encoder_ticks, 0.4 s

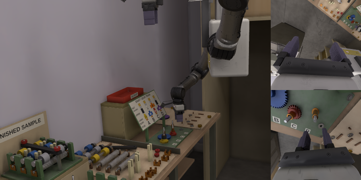R joints 16 52 -66 121 34 -79 50, 271 -230 89, 0 0 -100, 26 -97 0, 38. L joints 12 125 12 104 130 -103 19, 327 461 729, 0 0 -100, 0 -100 0, 94. Torso joints 498. Base. Camera 173 1678 756, 18 -95 -23, -98 -17 -7
2232,2634,1293,3428,2440,1148,2620,38,2188,3469,2181,3230,3533,876,2259,94,498,0,0,2048

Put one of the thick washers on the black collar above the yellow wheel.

2197,2648,1286,3368,2418,1227,2594,38,2188,3469,2181,3230,3532,876,2259,94,498,0,0,2048
